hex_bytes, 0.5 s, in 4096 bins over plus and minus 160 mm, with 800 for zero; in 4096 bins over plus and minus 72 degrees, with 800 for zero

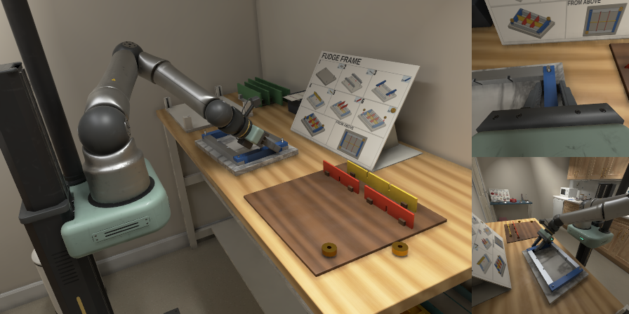R 57 470 1074, 65 68 35, 47 1 -88, 36. Camera 513, -5 42 91, 99 12 0

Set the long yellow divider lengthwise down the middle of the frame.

94989A7197BB80B83FACC
